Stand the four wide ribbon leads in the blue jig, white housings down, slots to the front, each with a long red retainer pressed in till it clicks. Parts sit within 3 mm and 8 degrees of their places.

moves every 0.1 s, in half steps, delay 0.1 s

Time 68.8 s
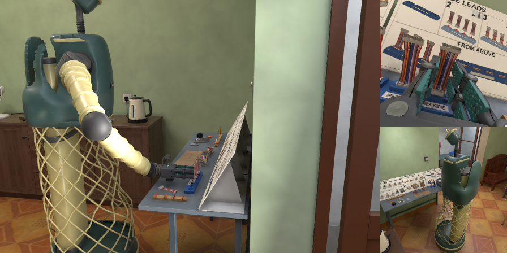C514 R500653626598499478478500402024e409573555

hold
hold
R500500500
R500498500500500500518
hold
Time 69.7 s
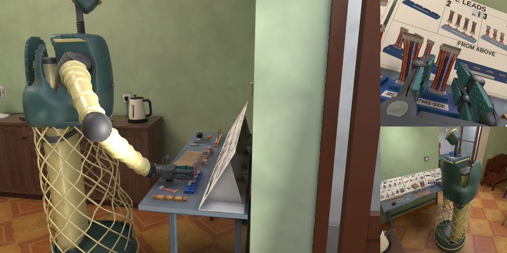C514 R500653626598499478478501402042e409574555

R485494505499500502500
R473490503502500508500
R465486500508500518500
R462486494514502531500
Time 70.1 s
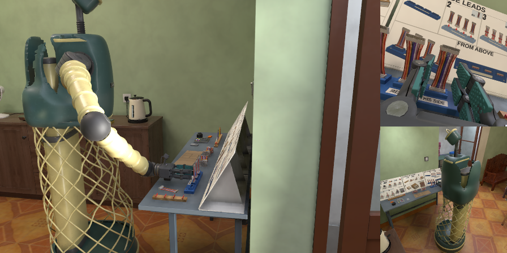C514 R496652627598502478478501402042e407572554

R464488490518504545500
R467492485523504555500
R471498483526504559500e454428459
R471502483525506561500e461436468
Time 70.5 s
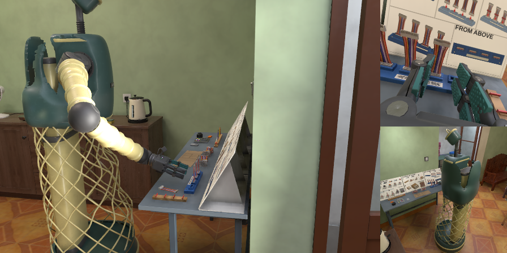C514 R489650624591536478475506403042e399560545

R471504483524506558500
R474506485522508557500
R474508485520508556500
R474510485519508555500
